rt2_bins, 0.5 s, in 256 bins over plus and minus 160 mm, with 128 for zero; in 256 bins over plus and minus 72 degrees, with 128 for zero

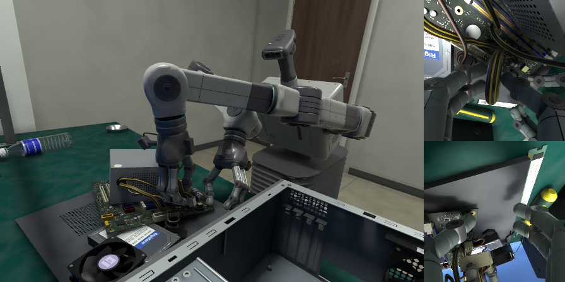R 755 183 42, 55 31 -78, -13 95 28, 44, tips 0 -31 145, 12 30 147, -12 30 146. L 842 149 81, -15 3 -99, -91 -41 12, 15, tips 0 17 146, 12 -16 147, -12 -16 146. Camera 1114 528 355, -65 -70 -31, -74 67 5

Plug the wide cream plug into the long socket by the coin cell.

0 128 128 128 128 128 128 155 128 127 128 128 128 128 128 128 128 125 125 129 130 129 138 224 128 128 128 128 128 128 128 128 128
